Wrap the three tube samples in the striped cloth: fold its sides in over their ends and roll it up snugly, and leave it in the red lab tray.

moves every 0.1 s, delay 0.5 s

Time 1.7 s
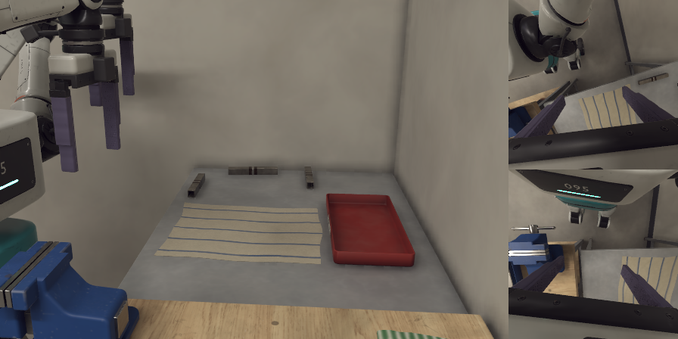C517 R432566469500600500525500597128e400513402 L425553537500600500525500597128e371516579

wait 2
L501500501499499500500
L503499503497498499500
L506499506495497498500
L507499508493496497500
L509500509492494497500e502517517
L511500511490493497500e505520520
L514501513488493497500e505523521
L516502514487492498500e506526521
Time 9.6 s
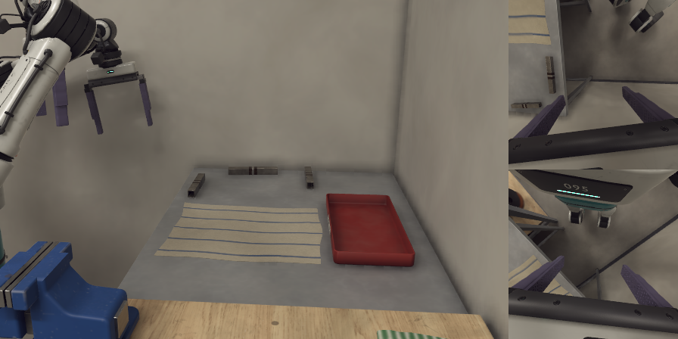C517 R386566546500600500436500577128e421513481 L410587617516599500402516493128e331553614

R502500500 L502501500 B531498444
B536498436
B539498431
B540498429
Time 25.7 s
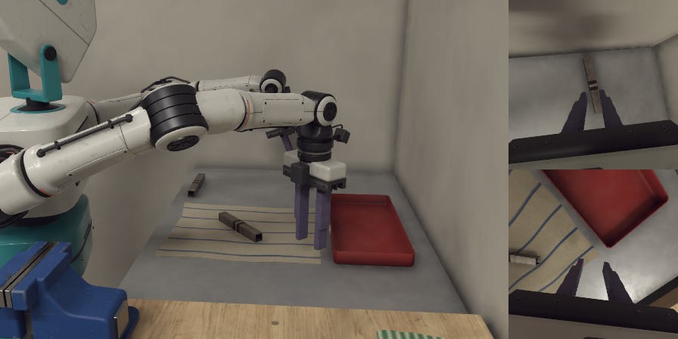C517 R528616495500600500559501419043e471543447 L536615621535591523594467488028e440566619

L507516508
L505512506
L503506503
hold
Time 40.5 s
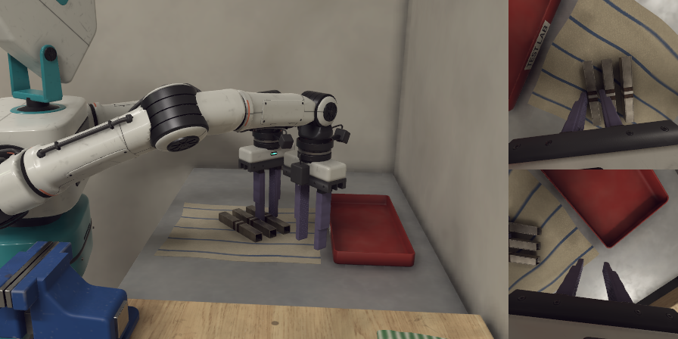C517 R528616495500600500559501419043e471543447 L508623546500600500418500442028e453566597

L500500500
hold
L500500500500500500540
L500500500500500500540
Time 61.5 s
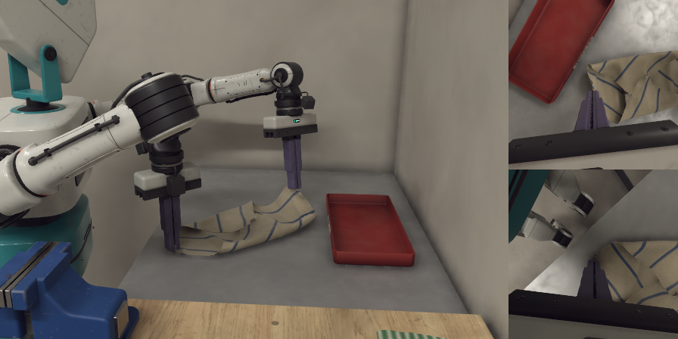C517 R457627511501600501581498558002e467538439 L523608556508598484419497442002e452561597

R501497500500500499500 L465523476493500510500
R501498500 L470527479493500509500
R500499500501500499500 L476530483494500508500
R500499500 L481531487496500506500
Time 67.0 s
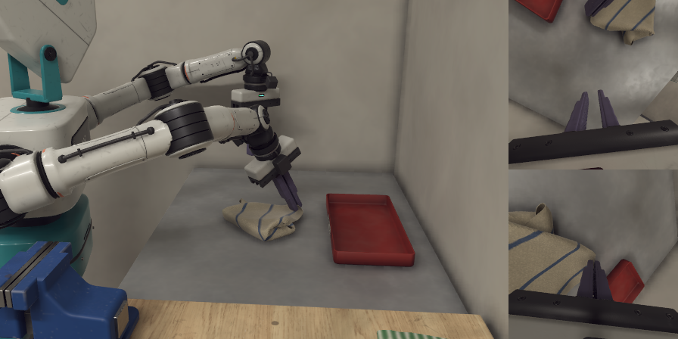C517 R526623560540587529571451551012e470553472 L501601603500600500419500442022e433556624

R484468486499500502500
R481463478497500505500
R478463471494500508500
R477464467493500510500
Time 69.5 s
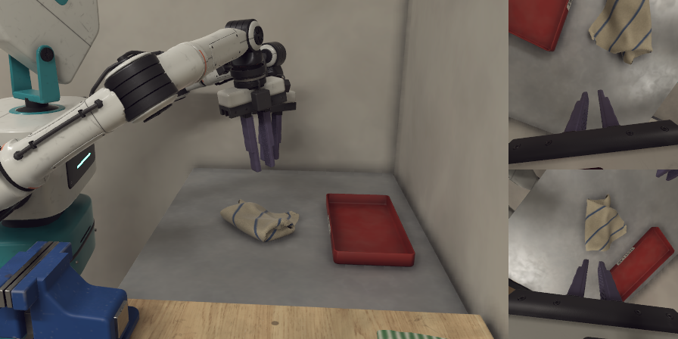C517 R505584514515598508586483547022e458532445 L512601587500600500412500453022e447556616

B500500448
B500500460
R500500501 L500500501 B500500473
B500500487
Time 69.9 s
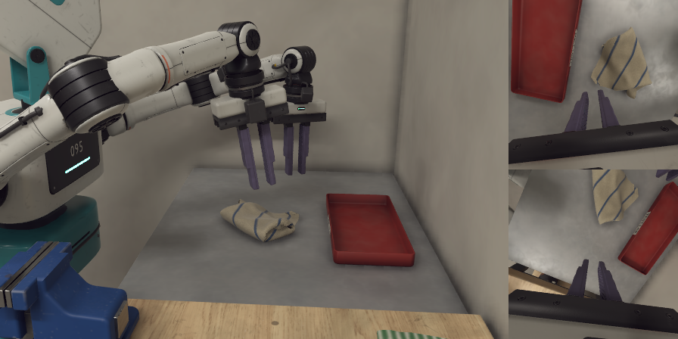C517 R504584486517598505594482528022e442532429 L526601556500600500404500473022e469556598

R501500502 L500500502
hold
hold
hold
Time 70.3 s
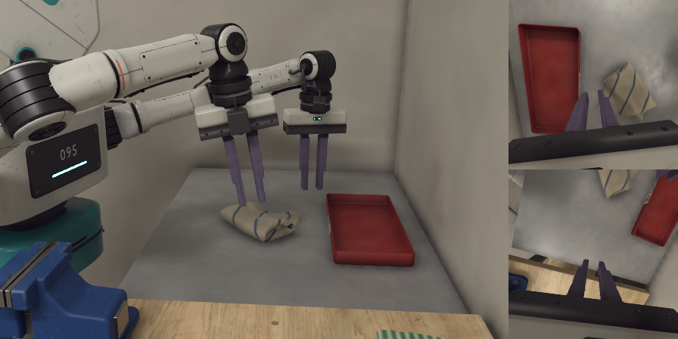C517 R499584466517598502598482512022e429532419 L533601531500600501401500489022e483556582

L493502503500497500540
L484505506500493500540
L474508510500488500540
L466510512500484500540
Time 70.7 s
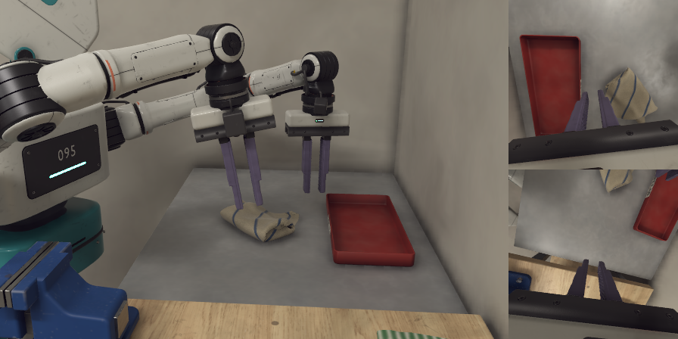C517 R498584464517598502598482510022e427532419 L533601529500600500400500491022e484556581

L461512515500481500540
L458513516500480501540
L459513515500482501529
L464511514500484501500
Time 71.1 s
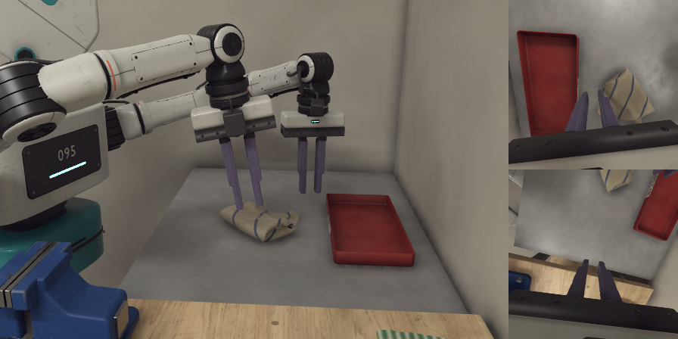C517 R498584464517598502598483510022e427532419 L530602530500600500401500486022e483557584

L472508510500487501500
L482506507500491501500
L491503503
L497501501
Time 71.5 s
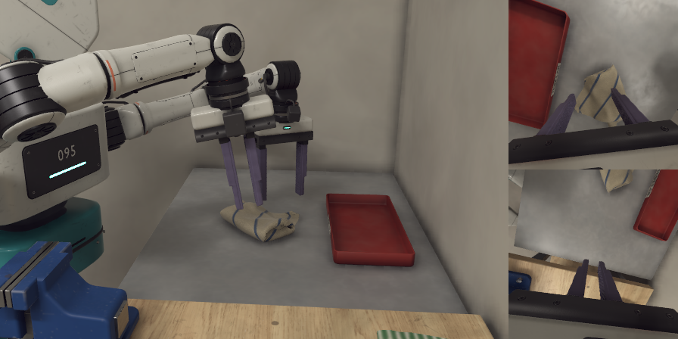C517 R498584464517598502598483510022e427532419 L513607536501600500409501460090e477561598

L500500500500500501500
hold
L500501500
L500508500
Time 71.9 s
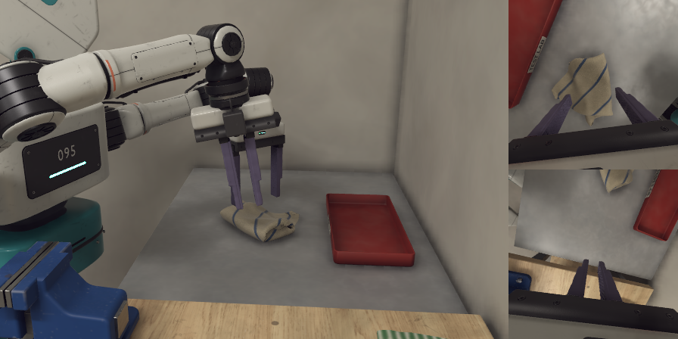C517 R498584464517598502598483510022e427532419 L501611540501600500418501442098e471563607

L500515500
L500519500
L500521500e498504503
L500521500e498504503
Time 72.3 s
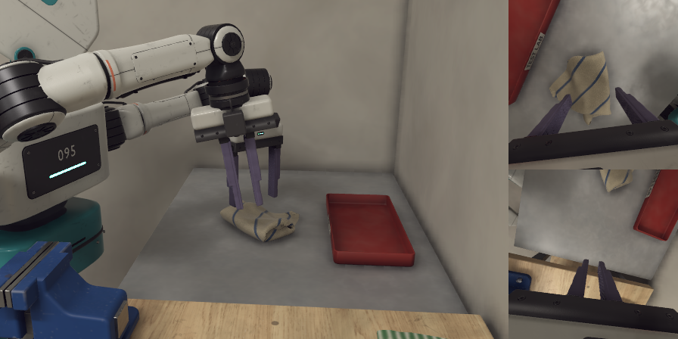C517 R498584464517598502598483510022e427532419 L500611540500600500419500442098e471563607

L500519500e498504503
L500517500
L500513500
L500508500
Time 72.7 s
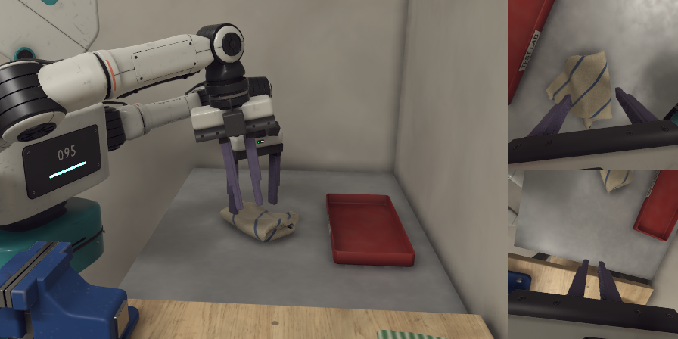C517 R498584464517598502598482510022e427532419 L500617540500600500419500442098e471565608

hold
hold
hold
L500501501500500500460
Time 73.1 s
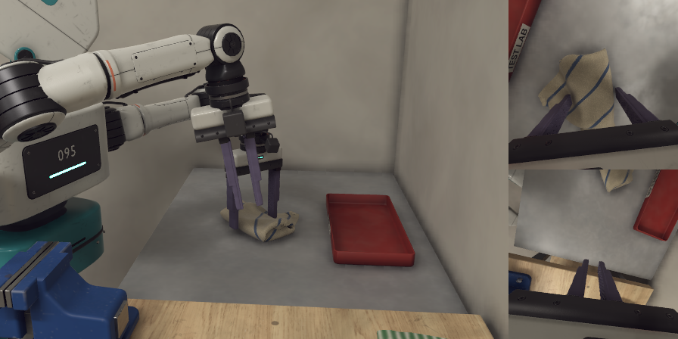C517 R498584464517598502598482510022e427532419 L500625540500600500419500442098e470567609

L500501500500500500460
L500501500500500501460
hold
hold
hold
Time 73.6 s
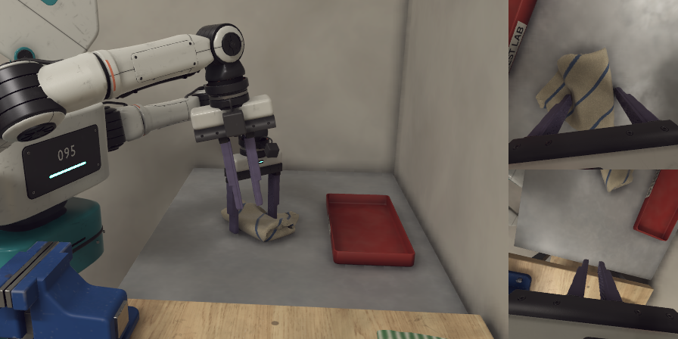C517 R498584464517598502598482510022e427532419 L500627540501600500419500442098e470568609

L500501500500500500460
L499501500500500500490
L499503500500500501490
L499503500500500501490
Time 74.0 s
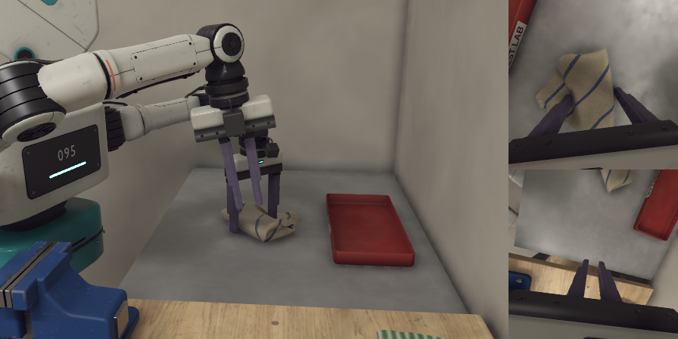C517 R498584464517598502598482510022e427532419 L500627540500600500419500442098e470568609

L499503500500500501490
hold
hold
hold
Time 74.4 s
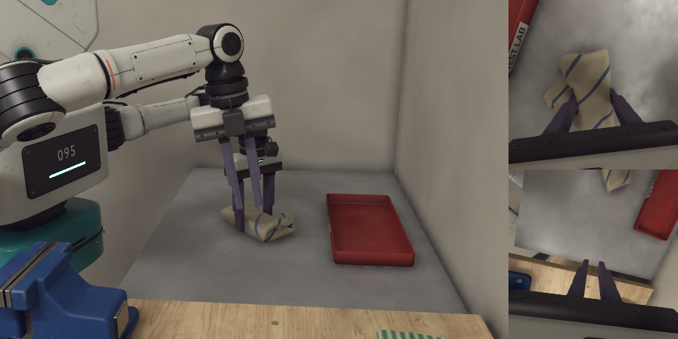C517 R498584464517598502598482510022e427532419 L500627541501600500419501442068e470568609

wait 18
L500494500
L502483501
L505470502500501500500
L509460502500503500500
L519461500500508499500
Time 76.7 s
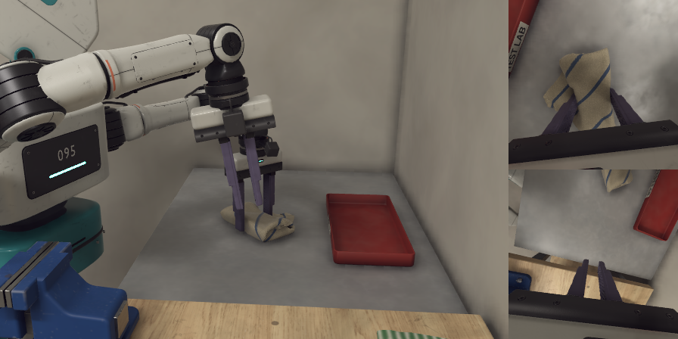C517 R498584464517598502598482510022e427532419 L500627541501600501419501442068e470568609

L528472498500513497500
L531485496500516496500
L531494495501517496500
L531498495501517496500
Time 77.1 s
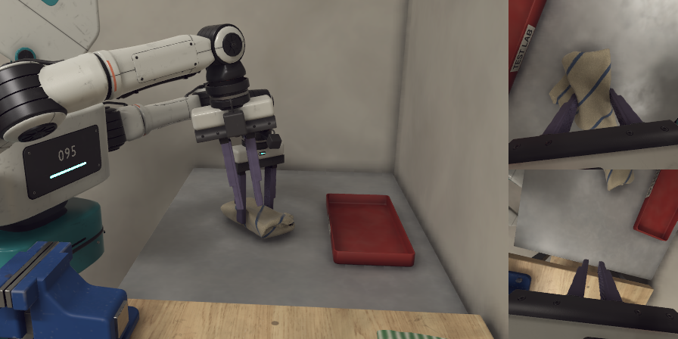C517 R498584464517598502598483510022e427532419 L502620541500600501418500442067e470566608

L531499494501517497500e508495486
L531499494500517497500
L532498494500517496500
L536499494500516496500
